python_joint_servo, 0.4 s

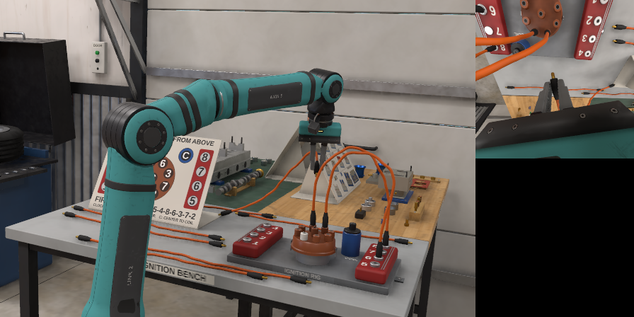R joints 24 1 84 7 89 -45, 640 -234 250, 16 5 -99, -36 93 -1, 14. Base. Camera -795 -722 539, 87 45 -18, 46 -88 5
arm.servo_j([0.425, 0.012, 1.459, 0.116, 1.545, -0.788])
arm.gripper.move(0.014)
base.move(0.000, 0.000, 0.000)

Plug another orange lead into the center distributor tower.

arm.servo_j([0.538, -0.292, 1.841, 0.305, 1.070, -0.564])
arm.gripper.move(0.000)
